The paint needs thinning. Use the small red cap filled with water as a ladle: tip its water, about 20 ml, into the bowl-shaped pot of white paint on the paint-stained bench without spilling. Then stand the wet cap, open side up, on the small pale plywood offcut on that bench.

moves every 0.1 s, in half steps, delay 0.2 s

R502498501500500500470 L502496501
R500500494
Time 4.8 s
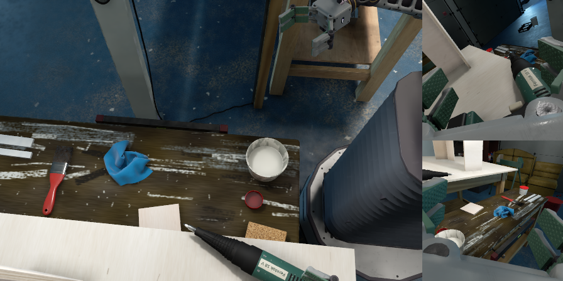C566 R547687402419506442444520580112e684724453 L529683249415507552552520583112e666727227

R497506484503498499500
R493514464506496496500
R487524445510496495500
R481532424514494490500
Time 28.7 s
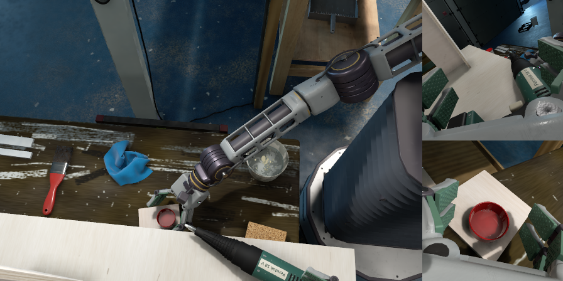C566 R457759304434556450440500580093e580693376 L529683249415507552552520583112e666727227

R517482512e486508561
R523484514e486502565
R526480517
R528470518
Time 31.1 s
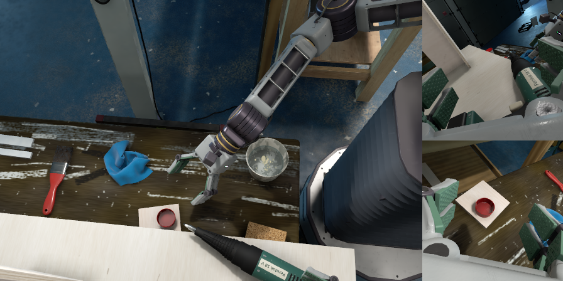C566 R476728318434556450440500580093e579693424 L529683249415507552552520583112e666727227

hold
hold
hold
hold
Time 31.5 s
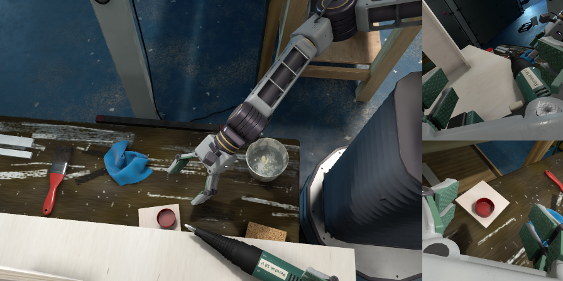C566 R476728318434556450440500580093e579693424 L529683249415507552552520583112e667727227

hold
hold
hold
hold
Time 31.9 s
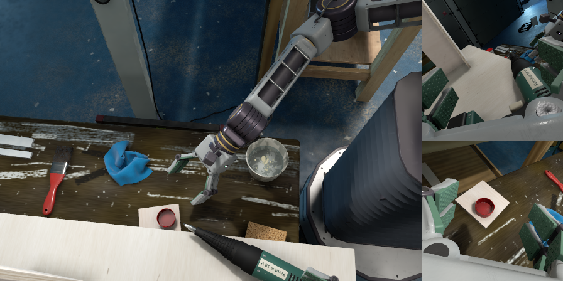C566 R476728318434556450440500580093e579693424 L529683249415507552552520583112e666727227

hold
hold
hold
hold
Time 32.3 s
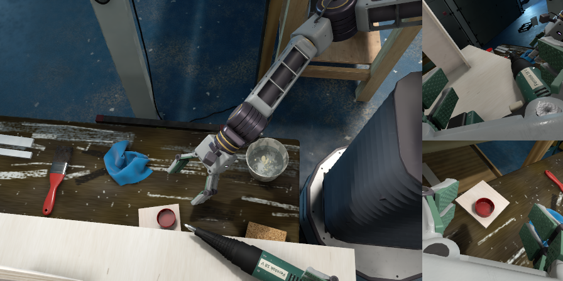C566 R476728318434556450440500580093e579693424 L529683249415507552552520583112e666727227

hold
hold
hold
hold
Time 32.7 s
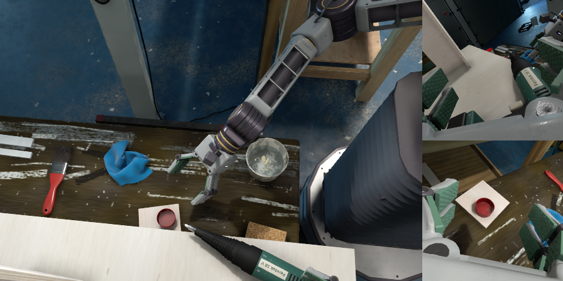C566 R476728318434556450440500580093e579693424 L529683249415507552552520583112e666727227

done
